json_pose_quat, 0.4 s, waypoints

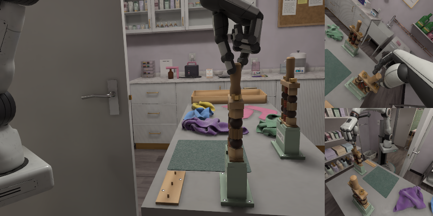R 532 -503 1142, -1 0 -100, 77 -64 -1, 0, tips 2 53 176, 39 80 177, 9 63 99, -14 59 88, -31 58 79. Base. Camera -71 -904 1187, 65 74 -20, 74 -67 -5
{"arm": {"position": [0.532, -0.503, 1.142], "rotation": [0.002, -0.906, -0.424, 0.003], "gripper": 0.000, "thumb": [0.002, 0.053, 0.176], "index": [0.039, 0.080, 0.177], "middle": [0.009, 0.063, 0.099], "ring": [-0.014, 0.059, 0.088], "little": [-0.031, 0.058, 0.079]}, "base": [0.000, 0.000, 0.000]}

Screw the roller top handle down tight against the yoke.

{"arm": {"rotation": [0.001, -0.906, -0.423, 0.002], "thumb": [0.014, 0.058, 0.175], "index": [0.031, 0.074, 0.175], "middle": [0.009, 0.063, 0.098], "little": [-0.031, 0.058, 0.078]}}
